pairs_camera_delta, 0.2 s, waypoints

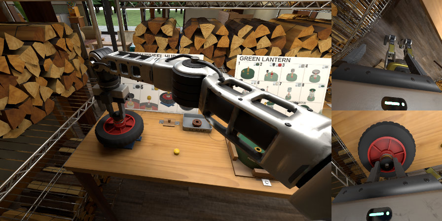R -186 15 554, 0 80 60, 98 13 -17, 35. L -293 117 115, 0 80 60, 91 -24 32, 110. Base. Head -24 37. Camera 473, 0 -80 -60

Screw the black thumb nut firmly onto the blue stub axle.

R: rotation rx=+0.0 ry=+23.9 rz=+18.1 grip=-35 | L: position x=+0 y=+0 z=+0 | base forward=+0 left=+0 turn_left=+0.0
